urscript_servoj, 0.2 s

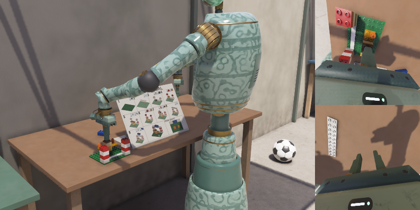R joints 38 59 -55 65 95 -79 6, 412 -517 107, 0 1 -100, 30 -95 -1, 34. L joints 47 40 -63 63 86 -84 -70, 486 355 93, 0 0 -100, 92 -40 0, 0. Torso joints 458. Base. Camera -316 1650 692, 36 -89 -28, -93 -37 -1
servoj([0.6590, 1.0260, -0.9655, 1.1309, 1.6582, -1.3709, 0.1003]) # right
rq_move(175) # right
servoj([0.8284, 0.6926, -1.1009, 1.0909, 1.5053, -1.4683, -1.2233]) # left
rq_move(255) # left
set_torso([0.458])
set_base([0.000, 0.000, 0.0000])

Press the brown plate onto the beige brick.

servoj([0.6606, 1.0218, -0.9685, 1.1427, 1.6518, -1.3723, 0.1349]) # right
servoj([0.8234, 0.6901, -1.1032, 1.0861, 1.5003, -1.4617, -1.2257]) # left
set_base([0.000, 0.000, -0.0003])
